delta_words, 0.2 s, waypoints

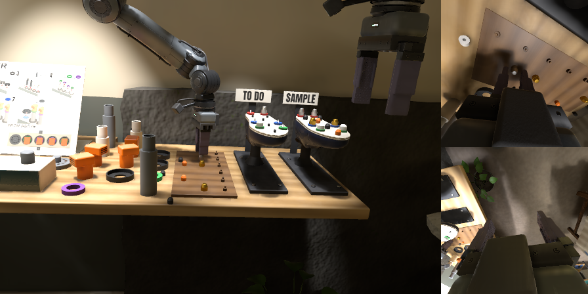R 245 60 521, 0 100 0, 8 0 -100, 94. L -40 303 1026, 0 100 0, 34 0 -94, 27. Base. Camera 345, 2 27 96, 100 -6 0

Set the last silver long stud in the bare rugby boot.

R right 0 L down 18 near 1 cw 1 B500500500
